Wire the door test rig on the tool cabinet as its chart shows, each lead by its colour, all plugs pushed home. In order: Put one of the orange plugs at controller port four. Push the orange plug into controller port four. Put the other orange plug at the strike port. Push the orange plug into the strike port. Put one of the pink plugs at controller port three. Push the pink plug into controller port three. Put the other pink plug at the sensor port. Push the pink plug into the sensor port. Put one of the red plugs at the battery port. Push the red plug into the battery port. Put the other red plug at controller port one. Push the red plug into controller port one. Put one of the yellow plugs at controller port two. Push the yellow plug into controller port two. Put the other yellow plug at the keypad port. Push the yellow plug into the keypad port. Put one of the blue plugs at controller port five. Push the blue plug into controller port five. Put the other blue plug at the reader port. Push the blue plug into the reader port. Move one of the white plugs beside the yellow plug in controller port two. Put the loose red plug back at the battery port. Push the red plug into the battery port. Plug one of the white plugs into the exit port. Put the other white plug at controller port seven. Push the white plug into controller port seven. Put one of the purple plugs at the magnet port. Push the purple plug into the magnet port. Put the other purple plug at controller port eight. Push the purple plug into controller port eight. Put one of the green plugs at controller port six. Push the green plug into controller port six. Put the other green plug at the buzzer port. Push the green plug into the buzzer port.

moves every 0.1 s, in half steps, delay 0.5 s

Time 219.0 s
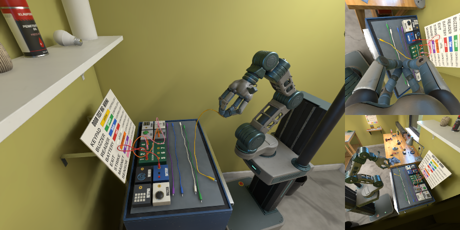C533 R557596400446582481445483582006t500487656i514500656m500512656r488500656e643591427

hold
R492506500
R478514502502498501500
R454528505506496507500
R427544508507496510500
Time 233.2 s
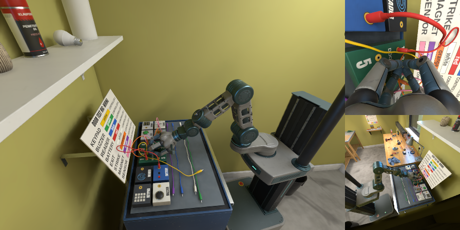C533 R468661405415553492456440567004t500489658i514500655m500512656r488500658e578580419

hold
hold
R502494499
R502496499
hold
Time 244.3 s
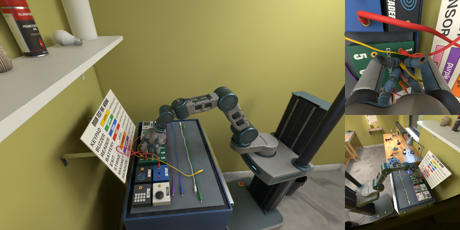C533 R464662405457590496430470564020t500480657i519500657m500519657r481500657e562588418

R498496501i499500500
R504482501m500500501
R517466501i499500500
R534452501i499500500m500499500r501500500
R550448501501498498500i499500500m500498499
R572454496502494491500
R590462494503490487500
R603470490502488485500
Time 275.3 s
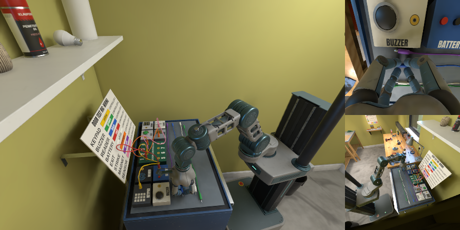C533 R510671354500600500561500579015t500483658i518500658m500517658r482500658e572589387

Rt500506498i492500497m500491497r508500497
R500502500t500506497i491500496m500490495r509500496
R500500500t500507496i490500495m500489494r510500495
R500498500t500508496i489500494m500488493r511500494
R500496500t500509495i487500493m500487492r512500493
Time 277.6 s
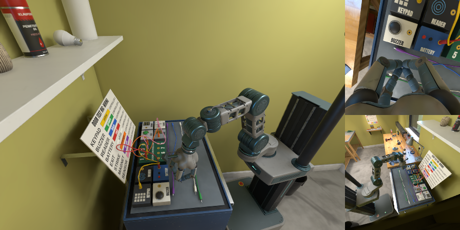C533 R508653361478597491531515594006t500488657i513500657m500512657r487500657e586580398

R452494567542446544500i468500476m500467475r532500476
R434512554534464553500t500523485i467500475m500466475r533500476
R418528540524480562500t500524484i466500474m500465473r534500474
R423538528513492561500i465500473m500464472r535500473
R445546520507496548500t500525483i464500472m500463471
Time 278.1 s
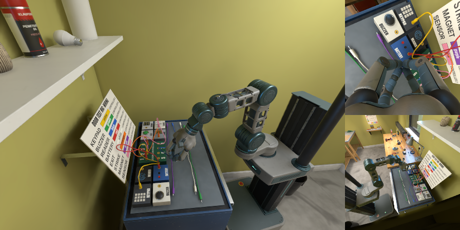C533 R500644382451587491461488591006t500488657i513500657m500512657r487500657e599576411

R474546511503498532500t500526482i463500471m500463470r536500471
R499542504i463500470m500462469r537500470
R510532499499500504500t500527481i462500469m500461468r538500469
R510520499i461500468m500460467r539500468
R506512500
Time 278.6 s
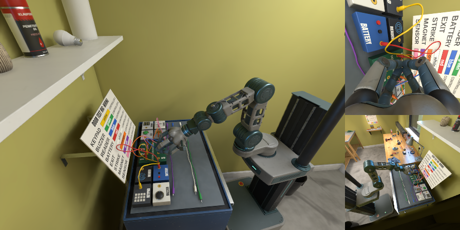C533 R481647395418557493455443569005t500488657i513500657m500512657r487500656e596576415

R502506499500500500500
hold
hold
hold
hold
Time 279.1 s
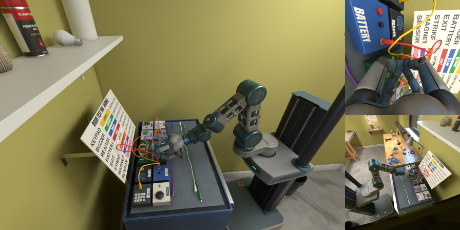C533 R479656397411544492463436567005t500488657i513500657m500512657r487500657e588578412

R500504500
R502510499499498502500
R504514501
R506512500
R506510498
R504508499
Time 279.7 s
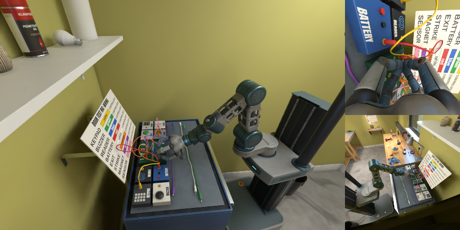C533 R479657397411544492463436567006t500488657i513500657m500512657r487500657e588578412

R502506501
hold
hold
hold
hold
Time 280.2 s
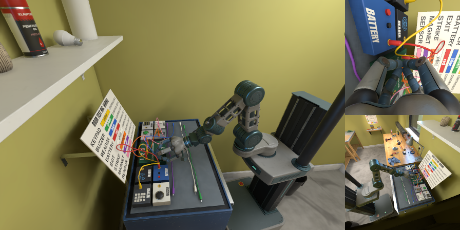C533 R480660396410543491463436568006t500488657i513500657m500512657r487500657e586578412

hold
hold
hold
hold
hold
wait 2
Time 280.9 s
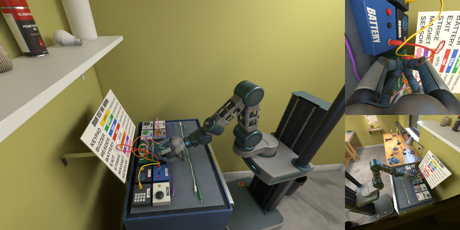C533 R480660397410543491463436568006t500488657i513500657m500512657r487500657e585578412

Rt500503497i464500472m500463471r511500492
Rt500490500i474500483m500473483r493500500
Rt500488499m500473482
Rt500487500r493500500
Rt500498501r496500501
Rt500505501r500500501
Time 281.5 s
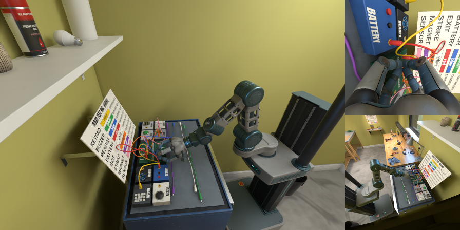C533 R480660397410543491463436568006t500488657i513500657m500512657r487500657e585578412

hold
hold
hold
hold
hold
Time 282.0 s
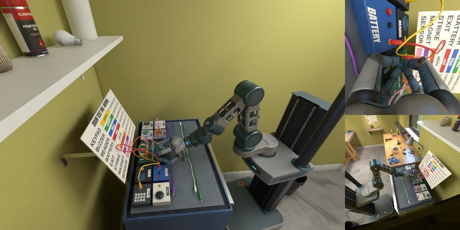C533 R480660397410543491463436568018t500475656i513500657m500512657r481500656e585578412

hold
hold
hold
hold
hold
hold
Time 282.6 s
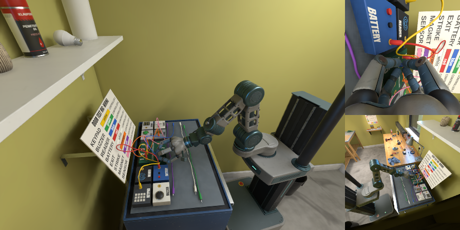C533 R480660397410543491463436568012t500482657i513500657m500512657r481500657e585578412

hold
hold
hold
hold
hold
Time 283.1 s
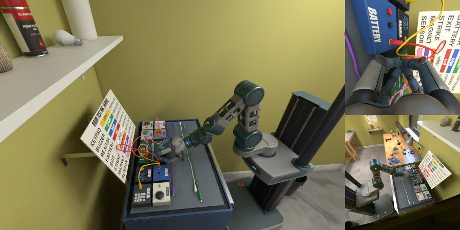C533 R480661397410543491463436568011t500482657i513500657m500512657r481500657e585578412

R502498501499500498500
R504498501
R509496502501500498500
R513496501501500496500
R515494500501500496500
R513496501501500496500
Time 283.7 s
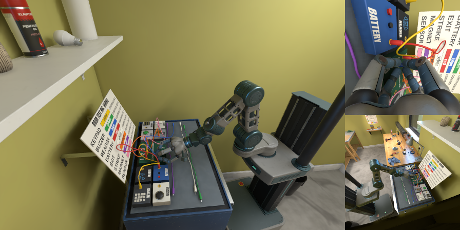C533 R480661397410543491463436568011t500482657i513500657m500512657r481500657e585578412

R511498501499500496500
R508500500499500496500
R506500500
hold
hold
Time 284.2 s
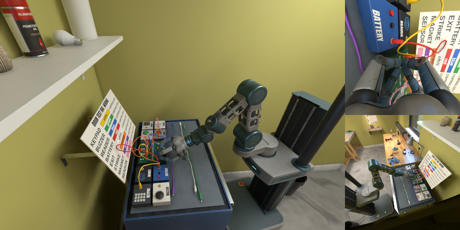C533 R483660397412546492461437567011t500482657i513500657m500512657r481500657e589577413

hold
Rt500509501r507500500
hold
Rr507500500
Rm500477485r505500500
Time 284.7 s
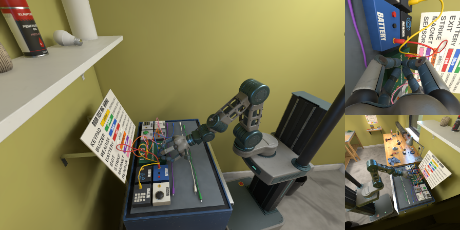C533 R485659397413548492459438567011t500482657i513500657m500512657r481500657e591577413

Ri477500486
hold
hold
hold
hold
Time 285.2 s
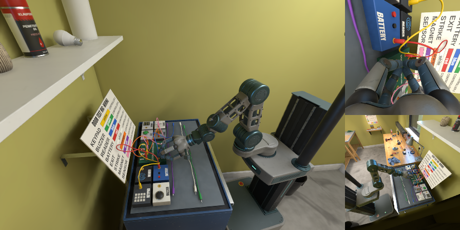C533 R485659397413548492459438567004t500489658i513500657m500512657r487500658e591577413

hold
R500502500
hold
R500504500
R500506500
R500508500
R500510500
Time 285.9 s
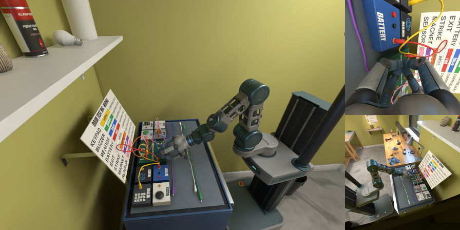C533 R485659397413548492459438567004t500489659i513500657m500512657r488500658e591577413

R500510500
hold
R500506500
hold
hold
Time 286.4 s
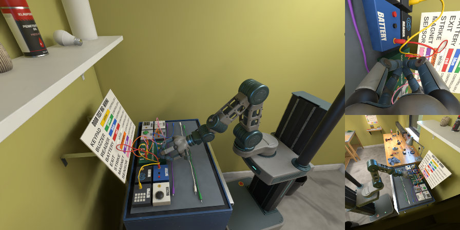C533 R485660397413548492460438567004t500489659i513500657m500512657r488500658e591577413

hold
Rt500501499i488500493m500488493r501500499
Rt500499500i501500500m500499500r499500500
R500502500t500498500i502500500m500502500r498500500
Rt500496500i505500500m500505500r496500500
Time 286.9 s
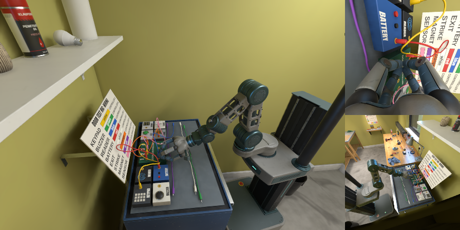C533 R485661397413548492460438567004t500489659i513500657m500512657r488500658e590577413

Rt500489499i511500500m500511500r491500499
Rt500488499m500511500r489500499
hold
hold
hold
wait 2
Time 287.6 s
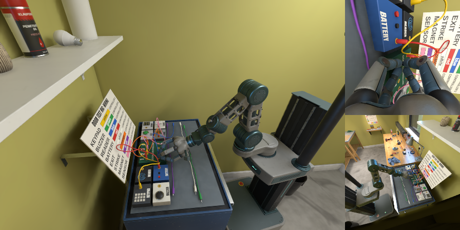C533 R485661397413548492459438567014t500484658i518500657m500517657r484500658e590577413

hold
R500498500t500498501r498500501
R502492499
R500486500501500496500
R498488501503500487500
R492490500503500472500t500501500r501500500
R485492500501500460500
R481492499503500451500
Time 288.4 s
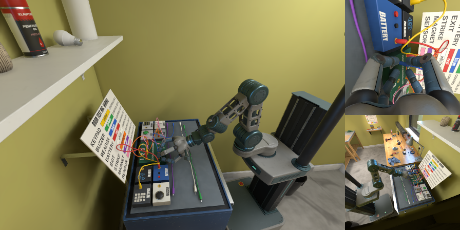C533 R485661397413548492459438567030t500475658i525500657m500525657r476500657e590577413

R479496500505500445500
R481500497504500447500
R483506499502500456500
R490506501502500470500
hold
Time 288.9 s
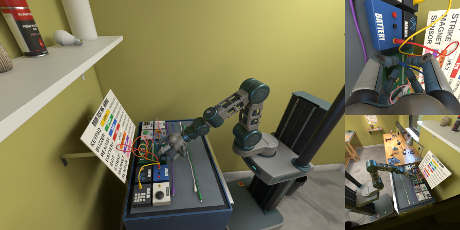C533 R483659397426567493446448566030t500475658i525500657m500525657r475500658e592577415

hold
R500500500500500500500
hold
hold
hold
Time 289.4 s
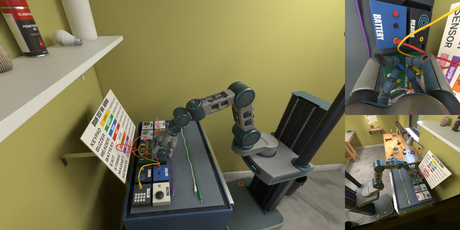C533 R480660397456590496430469564030t500475658i525500657m500525657r476500658e577581414

Rt500506500i496500501m500496501r506500500
hold
Rt500506499i496500500m500495500
Rt500506500i494500500m500494500r506500500
Rt500506500i494500500m500494500r506500500
Rt500505500i494500500m500495500r506500500
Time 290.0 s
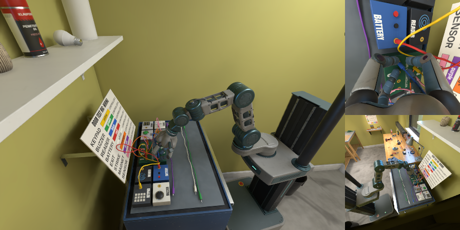C533 R480660397456590496430469564030t500476658i525500657m500525657r476500658e577581414

Rt500506500i494500500m500494500r506500500
Rt500501499i494500499m500494499r501500499
Ri496500499m500499499
Rt500513493i483500490m500483490r519500489
Rt500522487i472500480m500471480r532500479
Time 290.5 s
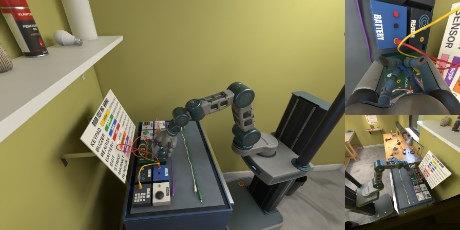C533 R480660397456590496430469564012t500485658i517500658m500517658r485500658e577581414

Rt500523486i470500478m500469478r533500477
Rt500523486i469500477m500468477r534500476
Rt500525484i466500474m500465474r537500473
Rt500527481i462500469m500461469r540500468
Rt500528480i461500467m500460467r542500466
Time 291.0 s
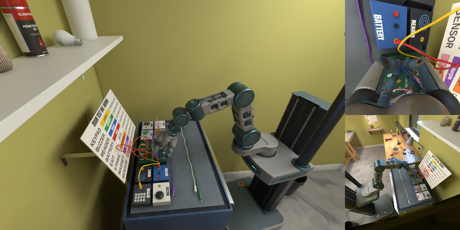C533 R480660397456590496430469564007t500488657i513500657m500513657r487500657e577581413

hold
hold
hold
R496502501
R496508501
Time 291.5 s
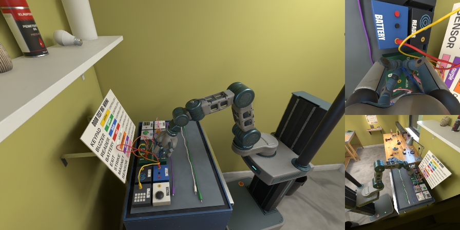C533 R481660397457590496430469564004t500489657i512500657m500512657r488500657e576581413

R496512501
R496516499
R496520499
R496524499
R494526500
R494528500
R498502501
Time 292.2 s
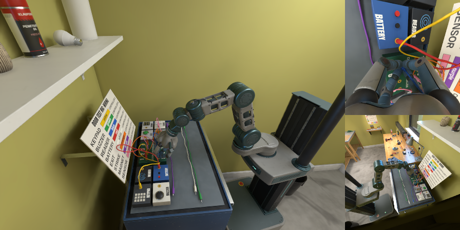C533 R481660397456590496430469564004t500489656i512500657m500512657r488500657e576581414

R496502501
hold
hold
hold
hold
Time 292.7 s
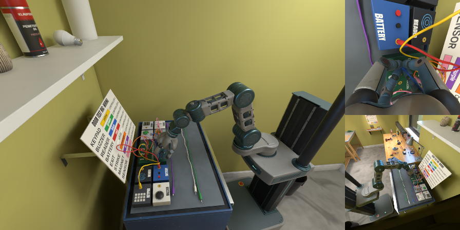C533 R481662397455589496430468564004t500489656i512500657m500512657r488500657e576581413

R498500501500500500500
hold
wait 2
R500500500500500500500
hold
hold
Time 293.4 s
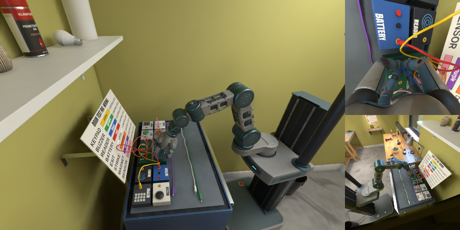C533 R481662397457590496430469564004t500489656i512500657m500512657r488500657e576581413

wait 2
Rt500525483i464500471m500463471r538500470
Rt500512492i480500486m500479486r522500485
Rt500497499i500500497m500499497r501500497
Rt500492501i508500501m500507501r492500501
Rt500491501i508500501m500508501r492500501
Rt500492502i508500502m500507502r492500502
Rt500497501i503500501m500503501r497500501
Rt500501500
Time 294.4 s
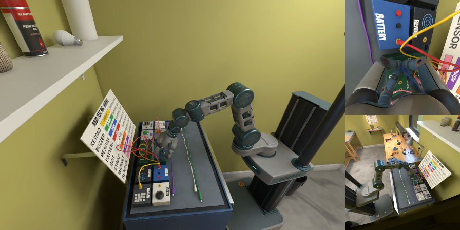C533 R481662397457590496430469564005t500488656i512500657m500513657r488500657e576581413

Ri499500500m500499500
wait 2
R498498501r501500499
R502488501499500502500
R513472503
R524456510502496499500
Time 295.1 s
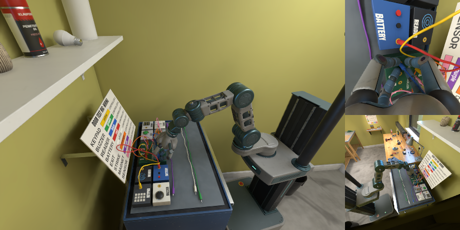C533 R481662397457590496430469564020t500480657i520500658m500520658r480500658e576581413

R533446522507486494500
R537444544513470488500
R539450572520454484500
R533466595524442483500
R523484610525438485500
R515500618523440487500
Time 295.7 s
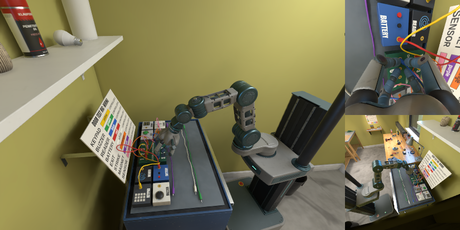C533 R484655398457590495428469562020t500481657i520500658m500520658r481500657e580580414

R507508623524442491500
R504512624523444494500
R501514622521444494500
R502514624521444492500
R504514624520446490500
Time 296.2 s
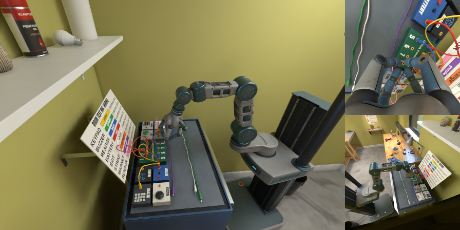C533 R492646420469595497406470517020t500481657i520500658m500520658r481500657e584578424

R501518620515448487500
R499526616511450478500
R498536604505458472500
R496542582498470471500
R498538552496482478500
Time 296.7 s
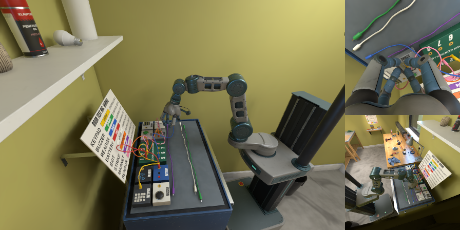C533 R493649453476597502410479462020t500481657i520500658m500520658r481500657e580579438

R499528525499490488500
R500514506
R499504498
hold
hold
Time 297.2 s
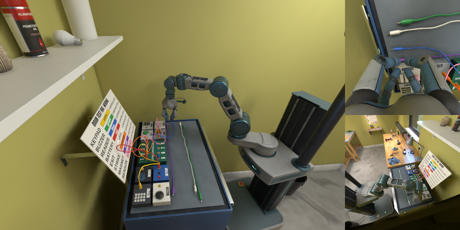C533 R492657480497600500428498431020t500481657i520500658m500520658r481500657e564588454

hold
hold
hold
R511510501t500497500i502500500m500503500r497500500
R521520500
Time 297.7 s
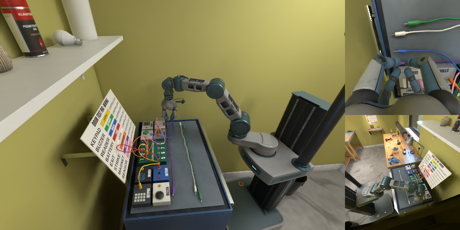C533 R492660482500600500430500429020t500481657i520500658m500520658r481500657e560592457

R530530502
R534536501
R525534501
R513526501
R504518501
R500514500499500498500
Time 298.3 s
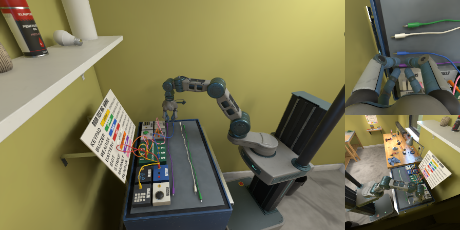C533 R495662481500600500430500429024t500479657i521500658m500521658r479500657e562591457

hold
R500502500
hold
hold
hold
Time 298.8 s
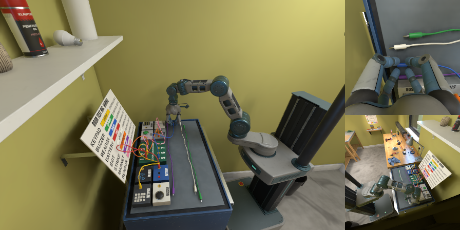C533 R500670482500600500430500429026t500478657i522500658m500522658r478500657e565588456

R498500501t500505500i494500500m500494500r504500500
hold
R498500501t500505500m500494500r504500500
Rt500505500i494500499m500494499r504500500
Rt500505500i499500499m500499499r504500500
R500500500t500499500r502500500
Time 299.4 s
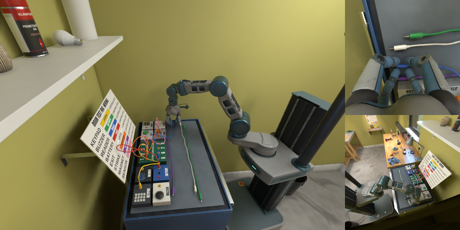C533 R500671482500600500430500429026t500478657i522500658m500522658r478500657e565589457

Rt500505497i490500495m500490495r508500496
Rr507500496
Ri491500497r507500497
Rt500503499m500493498r505500498
R500500500t500504499i492500497m500492497r506500498
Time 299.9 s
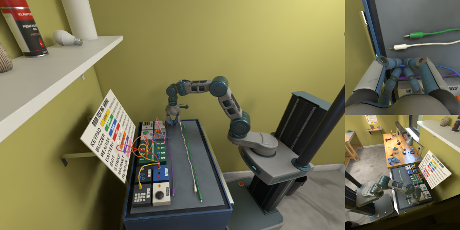C533 R499671482500600500430500429014t500484658i517500658m500517658r483500658e565589457

R500500500t500504498i491500496m500491496r507500497
R500498500t500505498i490500495m500490495r508500496
R500496500t500506497i489500494m500488494r509500495
Ri487500493m500487493r510500494
Rt500507496i486500492m500486492r511500493
Rt500508496i485500492m500485492r512500493
Rt500509495i484500491m500484491r514500492
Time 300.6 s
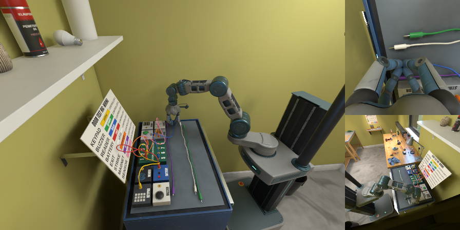C533 R499671482500600500430500429007t500487656i513500657m500513657r487500656e565589457

Ri483500490m500483490
R500496500t500510494i482500489m500482489r516500491
R500490500t500511494i481500488m500480488r517500490
R501474498501502502500t500512493i479500487m500479487r518500489
R502452493502504506500
R505432482504514513500t500513492i477500485m500477485r520500487
R510416468505528524500
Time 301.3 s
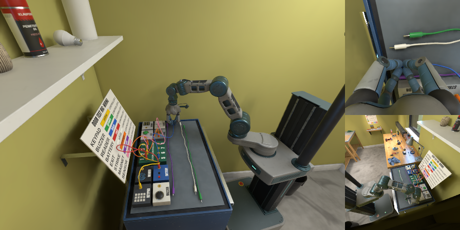C533 R499670482500600500430500429007t500487656i513500657m500513657r487500656e565589457

R515410450501538535500t500515491i475500484m500475484r522500486
R516412439499544540500i474500483m500474483r523500485
R511422428494546539500t500516490i473500482m500473482r524500484
R504432418486544533500t500517490i472500481m500472481r525500483
R498440413480542526500t500517489i471500480m500471480r526500482
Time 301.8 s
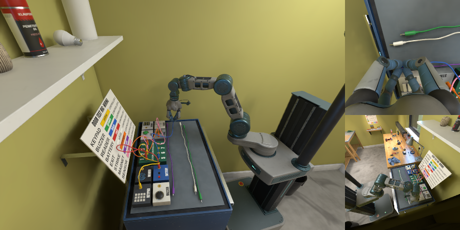C533 R500659480493600502425496434006t500487656i513500657m500513657r487500656e570585454

R494444410477540521500t500518489i470500479m500470479r527500481
R493446407474538520500t500519488i469500478m500469478r528500480
R492448405472536518500
R492448405472536518500t500520487i468500476m500467476r530500478
R488450406472534518500t500521486i467500475m500466475r531500477
